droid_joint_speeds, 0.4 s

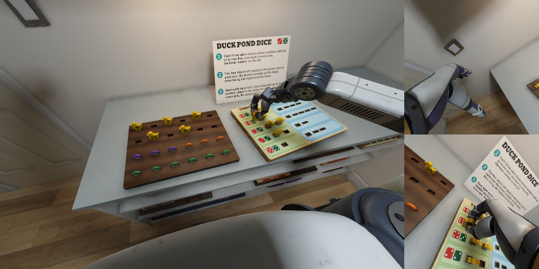R joints 83 86 -77 130 68 -67 45, 461 -336 914, 0 0 -100, 100 6 0, 8, tips 15 34 125, 24 57 126, 6 58 125, -10 43 56, -22 42 50. L joints 119 49 -75 67 82 -96 17, 607 380 1218, 0 0 -100, -100 0 0, 96, tips 15 12 123, 21 -106 124, 4 -106 125, -13 -107 122, -28 -104 102. Torso joints 581. Base. Head -15 51. Camera 123 -19 1286, 61 -16 -78, -25 -97 0

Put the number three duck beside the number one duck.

[0.12, 0.64, -0.18, -0.24, 0.57, 0.35, -1.01, 1.00, 0.000, 0.000, 0.000, 0.000, 0.000, 0.000, 0.000, 0.000, 0.000, 0.000, 0.000, 0.000, 0.000, 0.000, 0.000, 0.00, -0.01, 0.00, -0.01, 0.00, 0.00, 0.00, 0.00, 0.000, 0.000, 0.000, 0.000, 0.000, 0.000, 0.000, 0.000, 0.000, 0.000, 0.000, 0.000, 0.000, 0.000, 0.000, -0.002, 0.000, 0.000, 0.000, 0.00, 0.00]
